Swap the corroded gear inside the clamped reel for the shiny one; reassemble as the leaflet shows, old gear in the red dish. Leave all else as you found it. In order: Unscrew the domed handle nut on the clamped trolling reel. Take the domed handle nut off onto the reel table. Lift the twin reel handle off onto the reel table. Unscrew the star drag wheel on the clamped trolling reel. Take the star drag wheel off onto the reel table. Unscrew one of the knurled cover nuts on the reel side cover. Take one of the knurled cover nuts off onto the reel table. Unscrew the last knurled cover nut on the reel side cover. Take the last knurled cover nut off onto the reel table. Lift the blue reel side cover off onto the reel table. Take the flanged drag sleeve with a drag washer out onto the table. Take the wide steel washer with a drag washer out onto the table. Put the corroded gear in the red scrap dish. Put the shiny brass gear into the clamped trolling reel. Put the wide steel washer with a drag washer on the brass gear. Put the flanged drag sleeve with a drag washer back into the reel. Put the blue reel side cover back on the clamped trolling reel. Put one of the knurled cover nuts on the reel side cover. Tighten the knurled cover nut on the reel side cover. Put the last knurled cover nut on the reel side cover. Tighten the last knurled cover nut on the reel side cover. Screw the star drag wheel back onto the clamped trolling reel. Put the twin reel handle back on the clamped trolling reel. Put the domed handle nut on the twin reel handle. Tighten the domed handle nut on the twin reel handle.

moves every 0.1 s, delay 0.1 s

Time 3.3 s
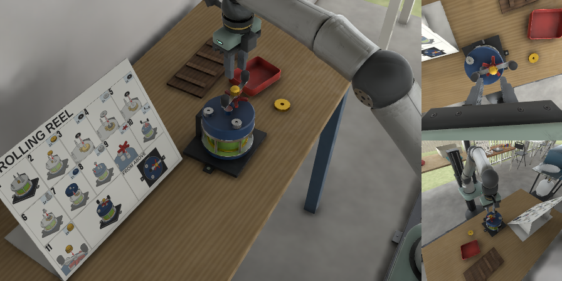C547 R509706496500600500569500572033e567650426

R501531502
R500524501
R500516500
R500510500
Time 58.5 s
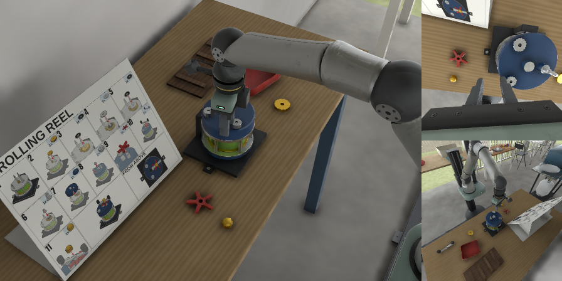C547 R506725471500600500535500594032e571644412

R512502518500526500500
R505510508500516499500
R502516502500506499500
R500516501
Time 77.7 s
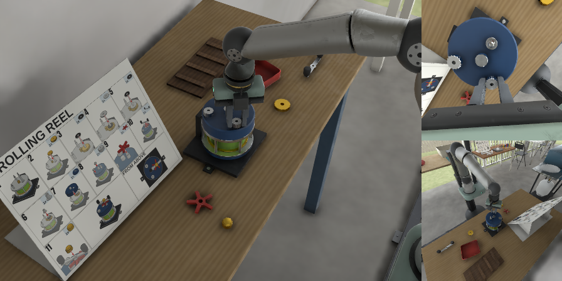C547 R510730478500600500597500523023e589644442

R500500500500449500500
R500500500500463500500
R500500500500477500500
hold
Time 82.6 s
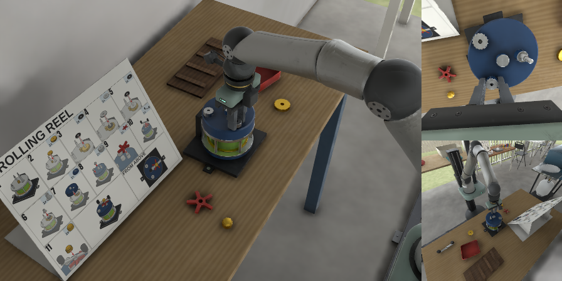C547 R510730478500600500563500578023e569646415

hold
R500500500500487500500
R500500500500463500500
R500500500500447500500
R500500500500443500500
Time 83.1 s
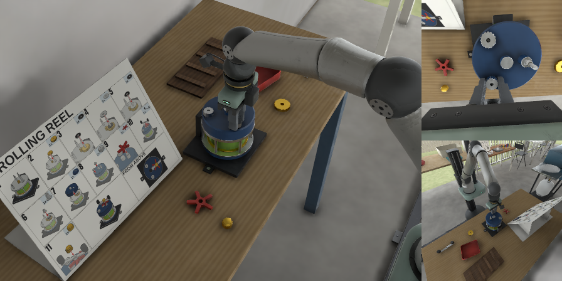C547 R510730478500600500540500592023e570645416

R500500500500442500500
R500500500500442500500
R500500500500442500500
R500500500500442500500
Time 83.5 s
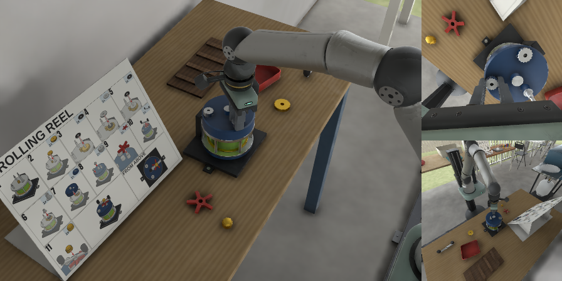C547 R510730478500600500454500589023e574643421

R500500500499443500500
R500500500499443500500
R500500500500442500500
R500500500500442500500
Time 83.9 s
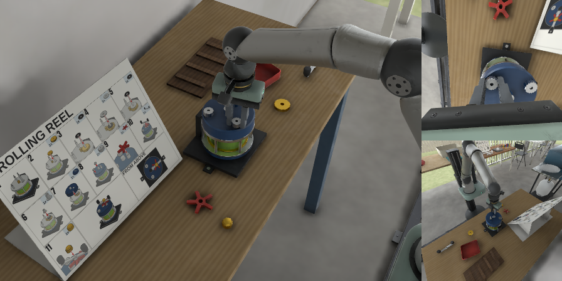C547 R510730478500600500402500520023e578643425

R500500500500442500500
R500500500500442500500
R500500500500442500500
R500500500500442500500
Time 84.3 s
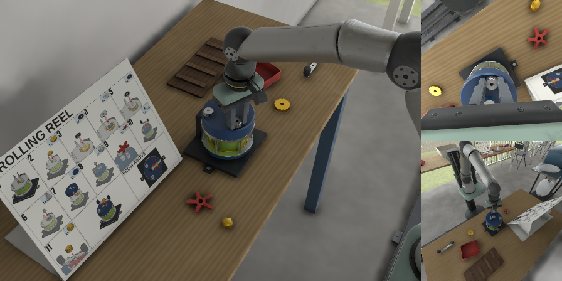C547 R510730478500600500423500436023e581642429

R500500500500442500500
R500500500500443500500
R499500500500443500500
R499500500500442500500
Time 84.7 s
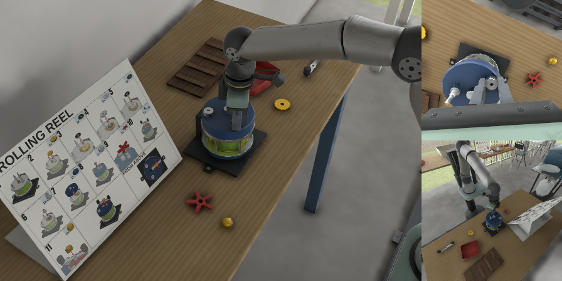C547 R510730478500600500502500400023e584642434

R500500500500442500500
R500500500500442500500
R500500500500442500500
R500500500500442500500
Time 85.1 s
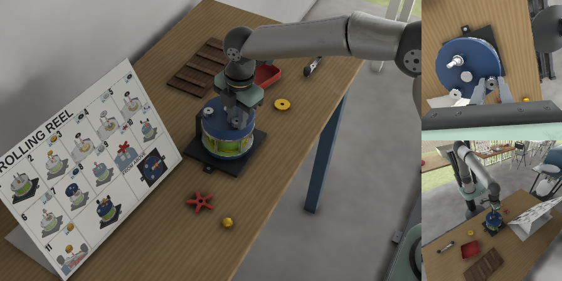C547 R510730478500600500579500439023e586643438

R500500500500442500500
R500500500500442500500
R500500500500442500500
R500500500500443500500
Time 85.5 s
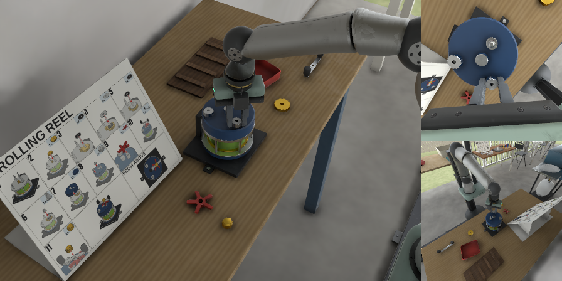C547 R510730478500600500597500524023e589644443

R500500500500450500500
R500500500500462500500
R500499500500477500500
R500497500500491500500
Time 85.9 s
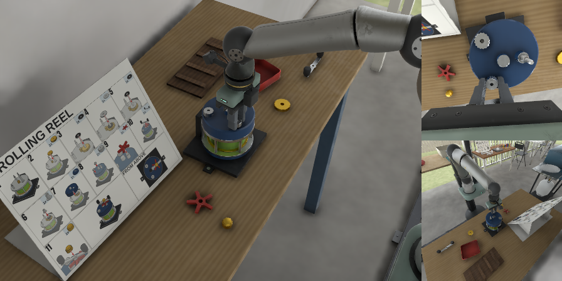C547 R510730478500600500555500584023e591645448

hold
hold
hold
R500494500
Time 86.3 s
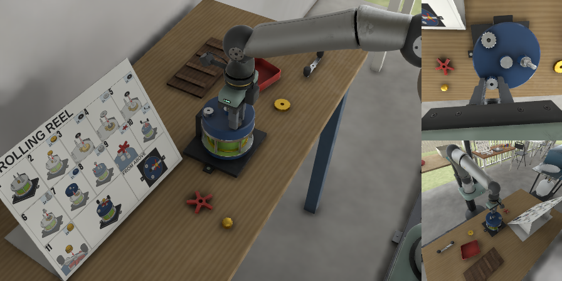C547 R510730478500600500548500588023e592645448

R500488499500502500500
R499488497500514500500
R498491493500528500500
R496495482500540500500
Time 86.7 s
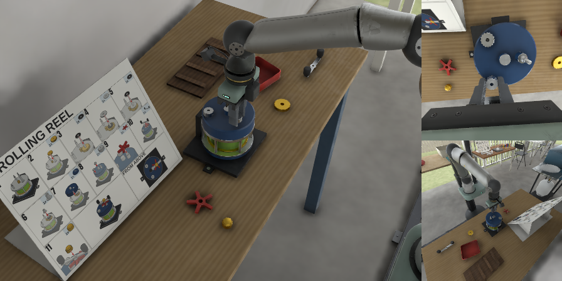C547 R510726478500600500556500583023e592644446

R495498469500548500500
R492500458500552500500
R490500451500553500500
R490500447500553500500
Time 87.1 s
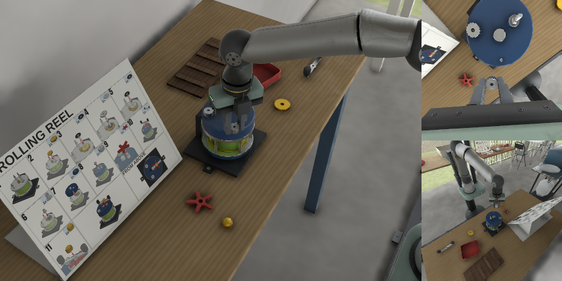C547 R508725465500600500596500527023e590640437

R490502447500553500500
R491511447499553499500
R490520447499553500500
R490530447500553500500
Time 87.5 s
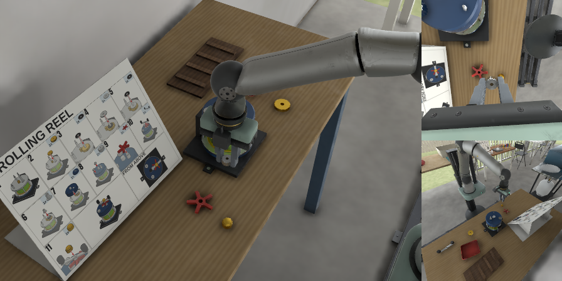C547 R503727441500600500585500448023e587638425

R490536448500553500500
R491539451500553500500
R492539456500553500500
R494538467500553500500
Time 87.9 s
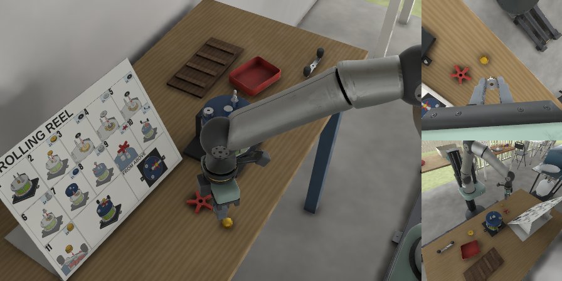C547 R499742418500600500521500402023e578640415

R496537478500550500500
R498530489500536501500
R499522496500521501500
R500514500500510500500
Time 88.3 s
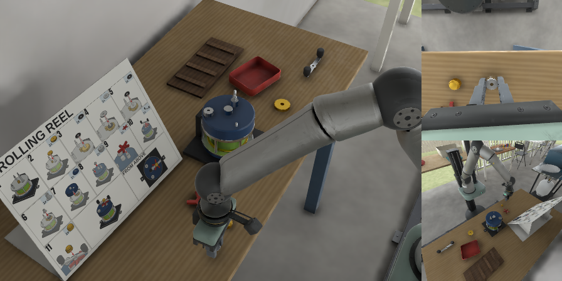C547 R497758407500600500452500412023e569645408

R500509500
hold
R501501500500500501510
R500501500500500500509
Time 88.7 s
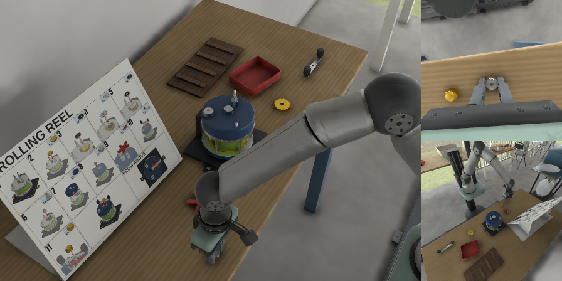C547 R497762407500600500445500417023e567646407

hold
hold
hold
hold
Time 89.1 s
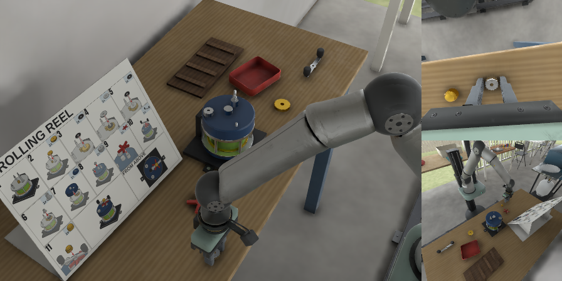C547 R497763407500600500445500417032e567646407

R500492500
R500484501500503500500
R500473507500520501500
R500465515500538500500
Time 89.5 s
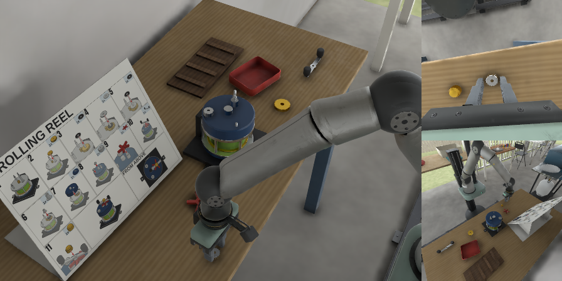C547 R497758408500600500440500420032e569645407

R499460530500548500500
R497459544500552500500
R497459553500553500500
R498460557500552500500
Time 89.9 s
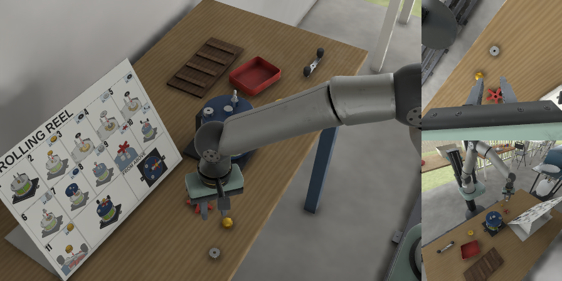C547 R496740423500600500401500483032e575641406

R498466559500552500500
R497473559500552500500
R497484559500552499500
R497493558500553500500
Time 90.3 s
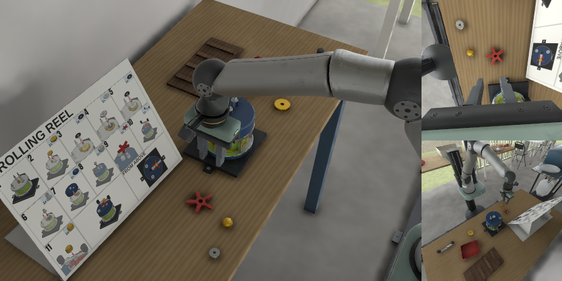C547 R495725450500600500420500560032e574642411

R497498559501553500500
R498500558501552500500
R498501553500552500500
R498500545500552500500
